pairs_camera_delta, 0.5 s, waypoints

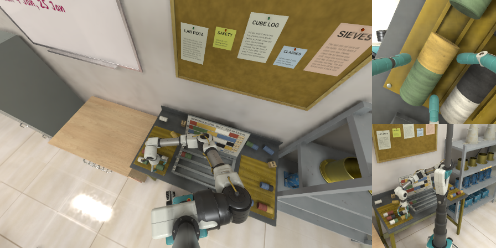R -229 336 1151, 0 51 86, 35 -81 48, 75, tips 0 -44 199, 38 22 199, -38 22 199. Base. Head -10 59. Camera 1190, 0 -51 -86

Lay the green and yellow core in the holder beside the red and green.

position x=+0 y=+2 z=+3 rotation rx=+0.0 ry=-0.1 rz=+0.0 grip=-13 thumb thumb_x=+0 thumb_y=+9 thumb_z=+0 index index_x=-8 index_y=-5 index_z=+0 middle middle_x=+7 middle_y=-5 middle_z=+0 | base forward=+0 left=+0 turn_left=+0.0
